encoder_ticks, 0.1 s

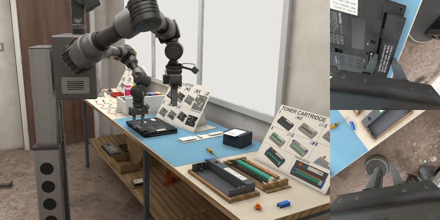R joints 127 41 -122 123 -70 19 -12, 450 -290 1143, 0 0 -100, 0 -100 0, 30. L joints 78 62 -122 121 -54 -25 -107, 327 393 847, 0 0 -100, -94 -34 0, 40. Torso joints 834. Base. Camera 258 -1688 1457, 11 97 -24, 99 -11 0
3488,2511,665,3443,1249,2268,1909,30,2938,2750,655,3424,1432,1759,826,40,834,0,0,2048

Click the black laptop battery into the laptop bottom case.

3488,2512,665,3444,1249,2268,1909,30,2934,2750,655,3421,1436,1758,822,30,835,0,0,2048
